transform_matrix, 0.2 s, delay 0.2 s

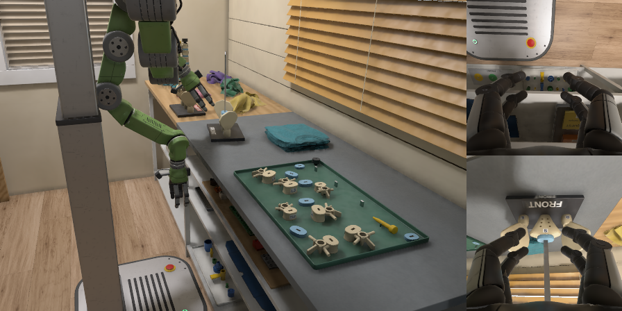R 370 317 889, 57 -11 -81, 19 98 0, 57, tips 18 -37 147, 18 37 147, -18 37 146, -18 -36 146. L 207 190 532, 0 0 -100, 0 100 0, 59, tips 18 38 146, 18 -38 147, -18 -38 146, -18 38 147. Base. Camera -92 -1198 1320, 33 86 -39, 94 -35 2
right matrix: -0.799 0.189 0.571 0.370 0.157 0.982 -0.106 0.317 -0.580 0.005 -0.814 0.889; gripper: 0.057; thumb: 0.018 -0.037 0.147; index: 0.018 0.037 0.147; middle: -0.018 0.037 0.146; ring: -0.018 -0.036 0.146
left matrix: -1.000 0.001 -0.002 0.207 0.001 1.000 -0.001 0.190 0.002 -0.001 -1.000 0.532; gripper: 0.059; thumb: 0.018 0.038 0.146; index: 0.018 -0.038 0.147; middle: -0.018 -0.038 0.146; ring: -0.018 0.038 0.147
base: 0.000 0.000 0.000

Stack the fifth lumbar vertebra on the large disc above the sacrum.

right matrix: -0.886 0.036 0.463 0.373 -0.056 0.981 -0.184 0.258 -0.461 -0.189 -0.867 0.926; gripper: 0.065; thumb: 0.018 -0.041 0.147; index: 0.018 0.041 0.146; middle: -0.018 0.041 0.146; ring: -0.018 -0.040 0.146
left matrix: -1.000 0.001 -0.002 0.207 0.001 1.000 0.000 0.190 0.002 0.000 -1.000 0.532; gripper: 0.060; middle: -0.018 -0.038 0.147
